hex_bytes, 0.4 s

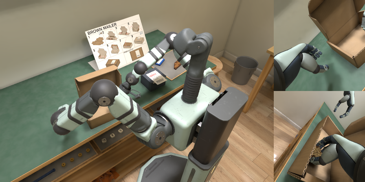R -99 919 809, 0 100 0, -93 0 -38, 43, tips 13 7 105, 18 62 105, 3 64 105, -10 56 102. L -311 843 689, 11 96 27, 42 20 -88, 40, tips 12 -13 104, 17 -66 105, 3 -65 105, -10 -65 103. Base. Camera 1753, 1 70 72, 100 -1 0

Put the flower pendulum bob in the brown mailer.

8028018B3800800800A757F37938337FC8408207FA81F81180080080080080080080080080082C800800800800800800800800800800800800800800800
